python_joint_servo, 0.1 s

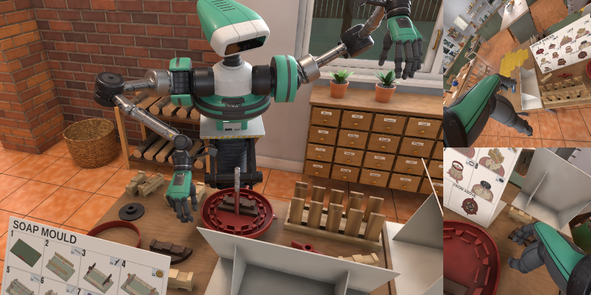R joints 117 51 -124 117 50 -57 106, 536 -155 893, 8 21 -97, 95 -32 0, 36, tips 15 21 124, 24 72 125, 6 73 126, -10 41 66, -22 39 60. L joints 18 117 27 87 114 -89 10, 413 431 1306, 0 0 -100, -100 0 0, 96, tips 15 12 123, 21 -106 124, 4 -106 125, -13 -107 122, -28 -104 102. Torso joints 233. Base. Camera 1321 -72 1598, -86 2 -51, 3 100 -2
right.servo_j([2.043, 0.883, -2.162, 2.035, 0.874, -0.993, 1.845])
right.gripper.move(0.036)
right.move_thumb(0.015, 0.021, 0.124)
right.move_index(0.024, 0.072, 0.125)
right.move_middle(0.006, 0.073, 0.126)
right.move_ring(-0.010, 0.041, 0.066)
right.move_little(-0.022, 0.039, 0.060)
left.servo_j([0.314, 2.043, 0.480, 1.524, 1.990, -1.553, 0.168])
left.gripper.move(0.096)
left.move_thumb(0.015, 0.012, 0.123)
left.move_index(0.021, -0.106, 0.124)
left.move_middle(0.004, -0.106, 0.125)
left.move_ring(-0.013, -0.107, 0.122)
left.move_little(-0.028, -0.104, 0.102)
torso.move(0.233)
base.move(0.000, 0.000, 0.000)

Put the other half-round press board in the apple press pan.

right.servo_j([2.005, 0.945, -2.174, 1.896, 0.897, -0.867, 1.683])
right.gripper.move(0.037)
right.move_middle(0.006, 0.072, 0.125)
right.move_little(-0.021, 0.039, 0.060)
left.servo_j([0.314, 2.044, 0.480, 1.523, 1.991, -1.554, 0.167])
